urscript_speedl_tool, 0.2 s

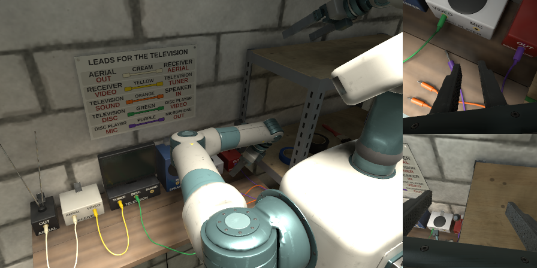R 332 196 959, -51 59 62, 83 14 54, 128. L 160 731 912, -39 89 23, 49 -1 87, 29. Base. Camera 817, 2 52 85, 100 -3 0

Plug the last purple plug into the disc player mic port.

speedl(in_tool([0.000, 0.000, 0.000, 0.00, 0.00, 0.00]), a=5) # right
rq_move(0) # right
speedl(in_tool([-0.026, -0.077, 0.046, 0.27, -0.02, -0.50]), a=5) # left
rq_move(197) # left
set_base([0.000, 0.000, 0.00])
